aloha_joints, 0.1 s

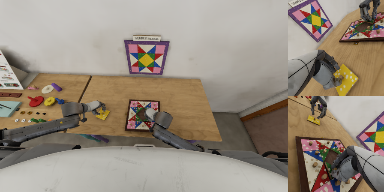R joints 2 24 -60 120 -4 -67 30, 380 -24 839, 0 0 -100, 80 60 0, 3, tips 17 40 134, 26 59 136, 7 61 135, -11 46 62. L joints 3 74 -55 118 19 -23 37, 418 353 851, 0 -1 -100, -82 58 0, 25, tips 15 -30 134, 26 -72 136, 7 -72 135, -10 -43 71. Torso joints 872. Base. Head 2 57. Camera 123 4 1557, 54 2 -84, 4 -100 0
[0.054, 1.291, -0.969, 2.061, 0.331, -0.406, 0.646, 0.25, 0.015, -0.030, 0.134, 0.026, -0.072, 0.136, 0.007, -0.072, 0.135, -0.010, -0.043, 0.071, 0.042, 0.423, -1.054, 2.094, -0.073, -1.170, 0.531, 0.03, 0.017, 0.040, 0.134, 0.026, 0.059, 0.136, 0.007, 0.061, 0.135, -0.011, 0.046, 0.062, 0.872, 0.000, 0.000, 0.000, 0.036, 0.996]

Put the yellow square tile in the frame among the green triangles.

[0.050, 1.257, -0.975, 2.018, 0.321, -0.391, 0.631, 0.15, 0.016, -0.035, 0.134, 0.026, -0.065, 0.136, 0.007, -0.067, 0.135, -0.011, -0.043, 0.071, 0.034, 0.422, -1.054, 2.079, -0.081, -1.153, 0.534, 0.00, 0.016, 0.047, 0.132, 0.025, 0.055, 0.134, 0.006, 0.057, 0.133, -0.011, 0.045, 0.063, 0.872, 0.000, 0.000, 0.000, 0.034, 0.995]
